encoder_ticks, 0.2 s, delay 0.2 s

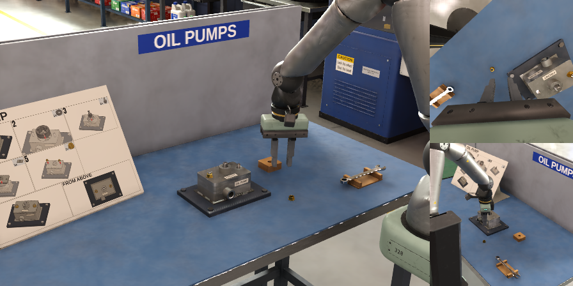R joints 46 17 -29 124 13 41 37, 169 -379 111, 1 0 -100, 86 -51 1, 27. Torso joints 529. Base. Camera 1093 606 734, -54 -74 -39, -81 58 1
2570,2247,1720,3463,2199,2511,2465,27,529,0,0,2048

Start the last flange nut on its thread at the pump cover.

2706,2268,1841,3525,2179,2415,1943,27,529,0,0,2048
